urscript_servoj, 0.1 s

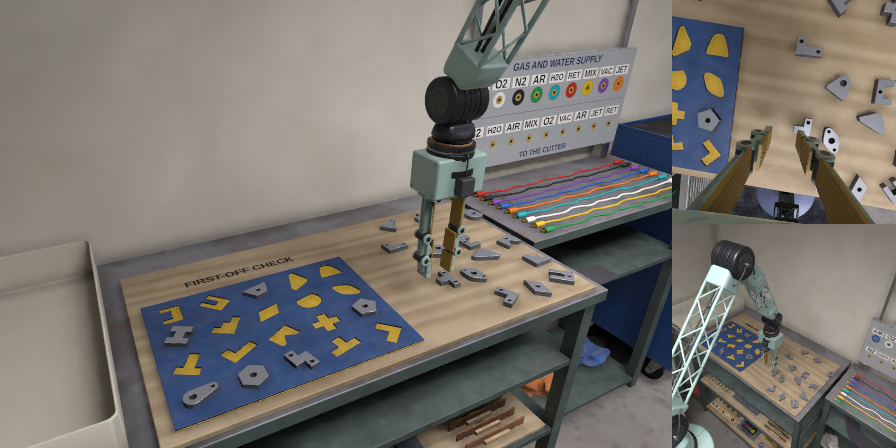R joints 87 38 114 3 29 2, 74 -693 940, 2 0 -100, -100 3 -2, 48. Torso joints 154. Base. Camera 714 -21 1485, -45 -77 -45, -86 51 0
servoj([1.5176, 0.6553, 1.9897, 0.0463, 0.4994, 0.0432])
rq_move(185)
set_torso([0.154])
set_base([0.000, 0.000, 0.0000])

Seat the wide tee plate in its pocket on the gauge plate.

servoj([1.5513, 0.6663, 1.9820, -0.0079, 0.4965, 0.0786])
rq_move(184)
set_base([0.000, 0.000, -0.0001])
